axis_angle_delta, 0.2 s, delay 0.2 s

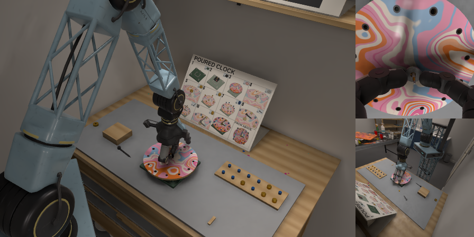R 513 330 924, 6 6 -100, 72 69 8, 15, tips 0 -22 158, 30 100 174, 0 16 160, -30 101 173. Camera 164 -516 1778, 32 74 -59, 92 -39 2

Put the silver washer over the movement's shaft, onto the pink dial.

position: -0.1 0.0 -0.5; rotation: 0.59 -0.81 0.01 2.4; gripper: 0.1; thumb: 0.0 0.4 -0.2; index: 0.0 0.0 0.0; middle: 0.0 -0.5 -0.2; ring: 0.0 0.0 0.0
